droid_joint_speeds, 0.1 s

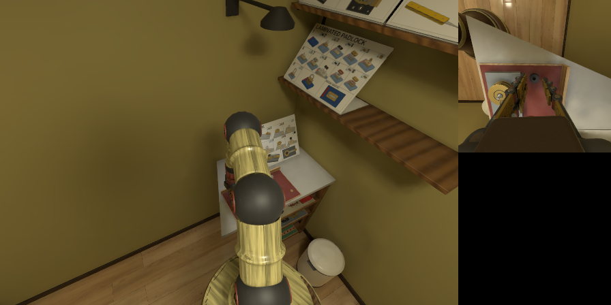R joints 44 39 38 82 0 21 -114, 430 -389 55, 0 0 -100, 94 -35 0, 36. Torso joints 410. Base. Camera 30 123 1084, 45 -54 -71, -77 -64 0

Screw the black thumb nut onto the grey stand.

[0.00, 0.06, 0.01, -0.03, 0.00, -0.03, 0.00, 0.73, 0.000, 0.000, 0.000, 0.00]
